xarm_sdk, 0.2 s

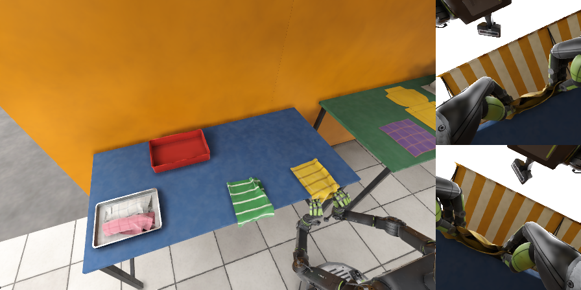R 509 -60 774, 68 27 68, -71 -1 70, 0, tips 16 34 123, 21 46 124, 3 44 123, -12 47 122, -27 87 110. L 508 67 765, 67 -29 68, 71 -1 -71, 0, tips 16 -39 125, 22 -51 126, 6 -48 126, -12 -47 122, -28 -49 109. Base. Camera 142 784 1909, 64 -20 -74, -31 -95 -2
right.set_servo_cartesian([508.9, -60.2, 773.7, 45.8, 10.8, 101.6])
right.set_gripper_position(0)
right.move_thumb(15.5, 34.2, 122.7)
right.move_index(20.8, 46.0, 124.1)
right.move_middle(3.2, 43.8, 123.3)
right.move_ring(-12.5, 47.0, 121.8)
right.move_little(-27.5, 87.4, 109.8)
left.set_servo_cartesian([507.9, 67.0, 764.9, -46.2, 11.4, -102.5])
left.set_gripper_position(0)
left.move_thumb(16.3, -39.0, 125.3)
left.move_index(22.4, -51.0, 125.9)
left.move_middle(6.1, -48.5, 126.3)
left.move_ring(-12.5, -46.8, 122.0)
left.move_little(-28.1, -49.4, 108.9)
base.move(0.0, 0.0, 0.0)

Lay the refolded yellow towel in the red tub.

right.set_servo_cartesian([509.0, -60.3, 773.8, 45.8, 10.8, 101.6])
right.move_thumb(18.5, 62.2, 110.1)
right.move_index(18.7, 28.2, 115.2)
right.move_middle(5.4, 37.9, 119.3)
right.move_ring(-12.5, 47.7, 121.8)
right.move_little(-27.7, 87.4, 109.5)
left.set_gripper_position(2)
left.move_thumb(20.2, -77.2, 104.9)
left.move_index(18.4, -29.7, 115.7)
left.move_middle(4.7, -37.2, 119.8)
left.move_ring(-12.5, -47.6, 122.0)
left.move_little(-28.0, -49.4, 108.9)
base.move(0.1, 0.0, 0.0)
